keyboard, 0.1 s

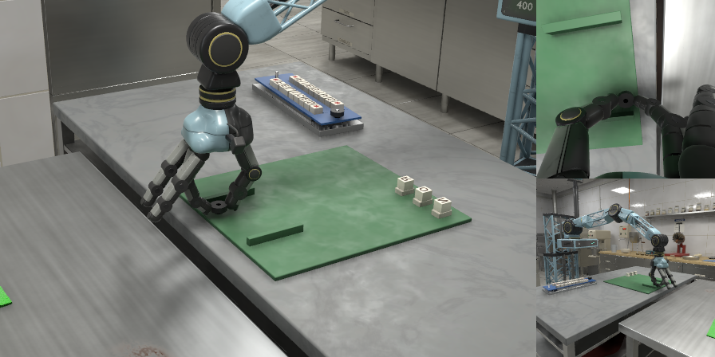R -71 667 1338, 0 100 0, -94 0 -35, 23, tips 0 -24 175, 30 118 163, 0 22 178, -30 115 165. Camera 702, 1 42 91, 100 -2 0

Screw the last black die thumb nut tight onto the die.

> r22 w1 q1 x15 index 0 -1 2 middle 0 -2 0
